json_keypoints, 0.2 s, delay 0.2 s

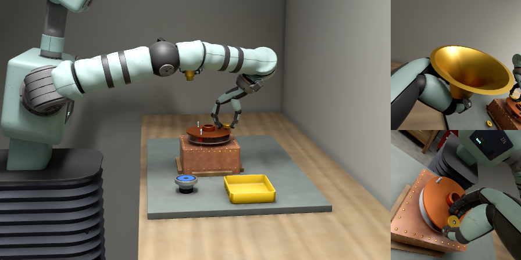R 572 -126 983, 0 -2 -100, -94 35 0, 24, tips 14 24 103, 21 60 105, 5 60 105. L 499 304 1078, 0 -95 -31, -100 0 0, 28, tips 13 -18 104, 20 -58 105, 6 -59 105. Base. Camera 349 -1661 1363, 8 97 -25, 100 -9 -1
{"right": {"points": [571.8, -123.5, 1102.7, 592.1, -133.2, 982.8, 551.1, -118.0, 982.6], "thumb": [14.2, 23.6, 103.1], "index": [21.3, 60.0, 105.2], "middle": [5.2, 60.0, 104.7]}, "left": {"points": [498.4, 418.0, 1114.9, 474.8, 303.8, 1077.9, 522.6, 303.9, 1078.0], "thumb": [13.2, -18.5, 104.3], "index": [20.0, -58.2, 105.2], "middle": [5.6, -59.4, 105.0]}, "base": [0.0, 0.0, 0.000]}

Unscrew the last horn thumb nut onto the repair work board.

{"right": {"points": [568.3, -124.4, 1103.5, 575.6, -144.4, 983.6, 561.6, -105.4, 983.4], "thumb": [14.9, 26.2, 102.5], "index": [21.4, 59.9, 105.2], "middle": [5.2, 60.5, 104.7]}, "left": {"points": [497.9, 417.4, 1115.8, 481.7, 303.3, 1078.6, 514.7, 303.3, 1078.7], "thumb": [14.9, -31.6, 101.2], "index": [19.5, -51.3, 104.2], "middle": [5.1, -53.6, 103.2]}}
